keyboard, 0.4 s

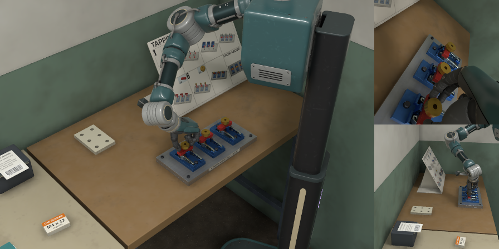R -13 1078 1247, 3 100 2, 75 -4 66, 33, tips 15 23 125, 24 71 126, 6 71 125, -10 40 66, -22 39 60. Base. Camera 1159, 0 62 78, 100 0 0

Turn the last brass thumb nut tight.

> s1 q16 x23 thumb 0 5 -1 index -1 -2 -1 middle 0 -2 -1
